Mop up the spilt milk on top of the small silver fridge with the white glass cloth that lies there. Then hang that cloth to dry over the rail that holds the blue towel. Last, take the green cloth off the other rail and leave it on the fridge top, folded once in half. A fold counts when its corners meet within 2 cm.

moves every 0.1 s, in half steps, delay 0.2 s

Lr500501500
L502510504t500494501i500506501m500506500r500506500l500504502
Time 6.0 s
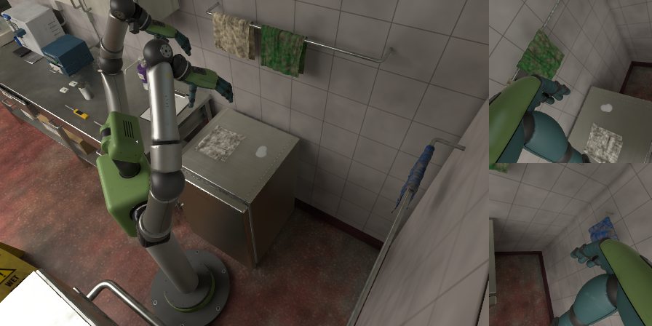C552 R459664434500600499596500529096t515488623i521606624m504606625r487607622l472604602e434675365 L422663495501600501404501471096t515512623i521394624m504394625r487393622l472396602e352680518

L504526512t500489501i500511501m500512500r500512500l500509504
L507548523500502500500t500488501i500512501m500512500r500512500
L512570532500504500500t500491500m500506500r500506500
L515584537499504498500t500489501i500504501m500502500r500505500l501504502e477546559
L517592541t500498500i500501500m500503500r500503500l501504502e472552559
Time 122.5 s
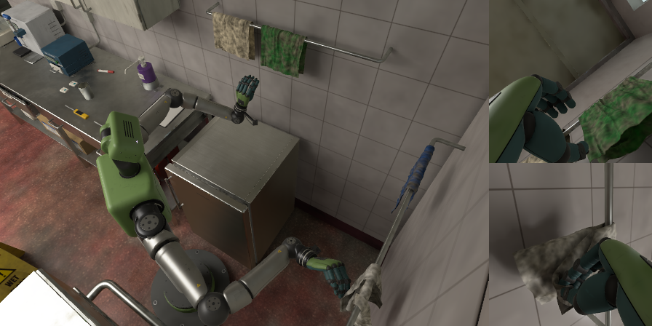C552 R556760318534518408564424509000t514540624i522550625m505551625r487547621l473549610e457756306 L493741555557438554520574564050t515486625i521421626m504421625r487421622l472418609e392757551

R500496500t502504498i499506501m499509500r499515502l497514502
R500496500t502480501i501523501m499524501r499524502l498527501
R500496500t503473502i502525501m500520500r500524500l501527499
R500496500t502473501i501524498m500514499r501515499l502518498
R500496500t500487499i500512498m500510499r501509499l502509498
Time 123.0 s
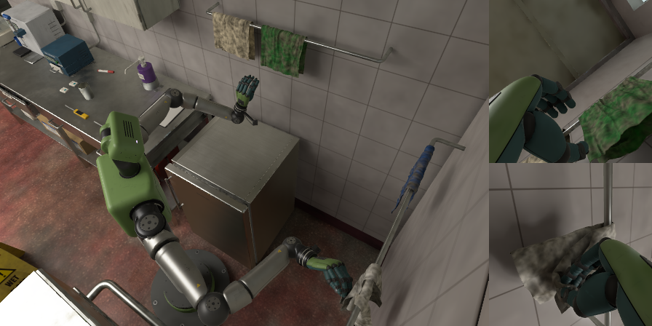C552 R556760318534518408564424509016t515533624i520562627m504566626r486565623l470568611e457756306 L493741555557438554520574564050t515486625i521421626m504421625r487421622l472418609e392757551

R500496500t500496499i500505499m500506500r501507499
R500496500
R500496500
R499496503t500501500
R492496515502498499500e500492500
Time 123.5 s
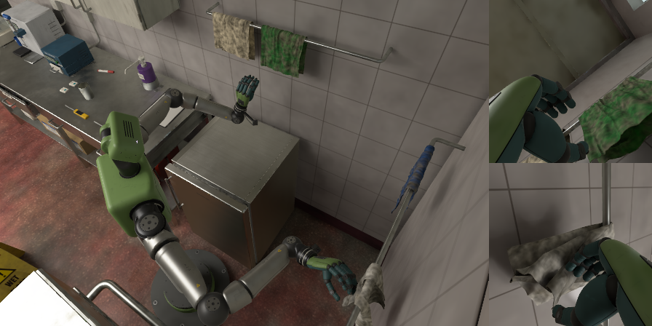C552 R556759318534518408564424509051t515514624i521579625m504579625r488580622l472581609e457756306 L493741555557438554520574564050t515486625i521421626m504421625r487421622l472418609e392757551

R485496532503494501500
R478494549506492504500
R474496558509490504500
R474494567511484508500
R477496573512480514500
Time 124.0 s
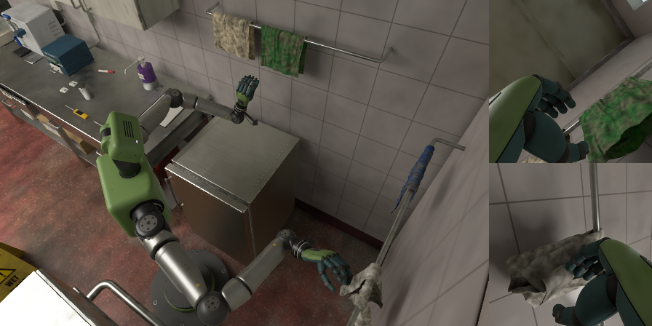C552 R552757326538522410565425509050t515514624i521579625m504579625r488580621l472581609e457755306 L493741555557438554520574564050t515486625i521421626m504421625r487421622l472418609e392757551

R486496568514476518500
R495498561515474520500
R496498554515474520500
R498498553515472520500
R498498553516470519500
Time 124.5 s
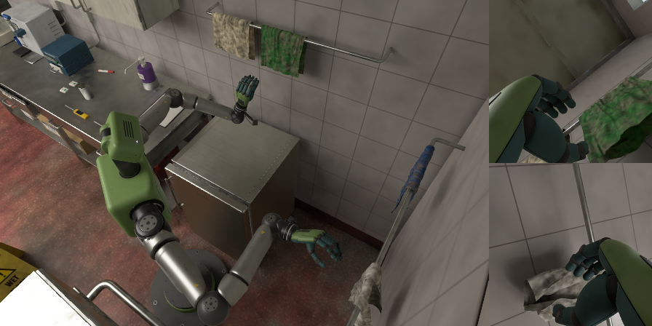C552 R549757344551539423573433515050t515514624i521579625m504579625r488580621l472581609e457754306 L493741555557438554520574564050t515486625i521421626m504421625r487421622l472418609e392757551

R499498550518472518500
R498498548518472518500
R498498548517470516500e493488495
R498498548516470514500
R501498549518470513500
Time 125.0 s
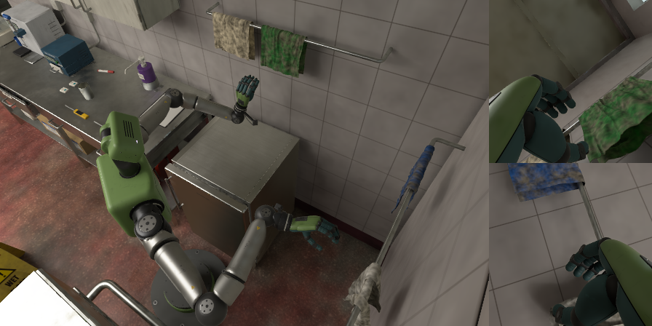C552 R548757359560559446578444527050t515514624i521579625m504579625r488580621l472581609e456753305 L493741555557438554520574564050t515486625i521421626m504421625r487421622l472418609e392757551

R500500547521472514500
R500498547521472514500
R500498547522472511500
R501498549522472511500
R501500546523474510500
